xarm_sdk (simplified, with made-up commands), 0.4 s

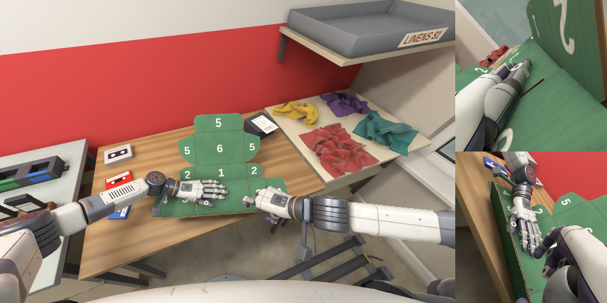R 333 -108 829, 15 20 -97, 53 81 25, 37, tips 15 11 113, 15 83 114, 6 44 74, -10 40 66, -21 39 59. L 440 69 685, -3 -45 -89, 4 89 -45, 30, tips 55 -104 75, 27 -144 97, 5 -153 102, -18 -145 97, -40 -122 85. Base. Camera 126 -4 1379, 65 -3 -76, -5 -100 0
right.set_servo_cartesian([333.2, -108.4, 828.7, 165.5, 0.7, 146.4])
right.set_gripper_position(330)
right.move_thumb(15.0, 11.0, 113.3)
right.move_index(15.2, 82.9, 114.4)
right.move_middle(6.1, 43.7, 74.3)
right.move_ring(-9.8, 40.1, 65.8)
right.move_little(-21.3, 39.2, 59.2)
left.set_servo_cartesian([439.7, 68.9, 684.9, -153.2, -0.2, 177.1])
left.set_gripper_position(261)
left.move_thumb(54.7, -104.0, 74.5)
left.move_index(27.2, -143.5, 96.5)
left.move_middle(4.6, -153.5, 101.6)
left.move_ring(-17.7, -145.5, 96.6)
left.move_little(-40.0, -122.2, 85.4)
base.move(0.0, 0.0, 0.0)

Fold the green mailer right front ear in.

right.set_servo_cartesian([330.4, -118.8, 831.4, 166.2, 0.1, 150.7])
right.set_gripper_position(326)
right.move_thumb(15.1, 11.0, 113.2)
right.move_index(14.4, 83.1, 114.0)
right.move_middle(6.1, 43.8, 74.0)
right.move_ring(-9.9, 40.1, 65.9)
right.move_little(-21.0, 39.2, 58.5)
left.set_servo_cartesian([437.2, 71.6, 677.0, -154.9, 0.0, 176.7])
left.set_gripper_position(128)
left.move_thumb(55.3, -103.5, 75.4)
left.move_index(27.2, -139.5, 101.4)
left.move_middle(6.1, -148.7, 106.6)
left.move_ring(-17.8, -143.4, 98.7)
left.move_little(-40.3, -123.3, 85.8)
base.move(-0.1, 0.1, 0.0)
